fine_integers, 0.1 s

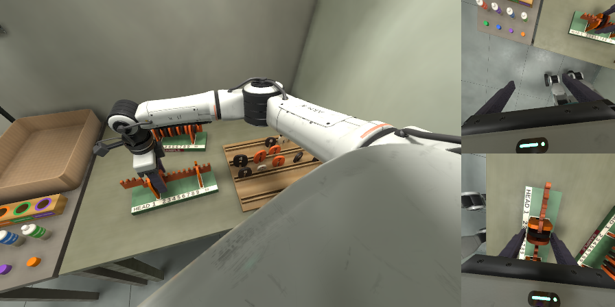R 519 -57 90, 1 -1 -100, 94 -34 1, 66. L 360 280 343, 0 0 -100, 0 -100 0, 128. Base. Head -38 49. Camera 131 -48 586, 51 -40 -76, -61 -79 0
51895,-5706,8965,25643,17963,100,6646,35990,27976,34349,31410,6,16,12800,0,0,0,-6609,8607

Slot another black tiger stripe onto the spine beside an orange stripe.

51895,-5706,11565,25639,17960,99,6646,35986,27984,34340,31410,7,16,12800,0,-2,-4,-6604,8606
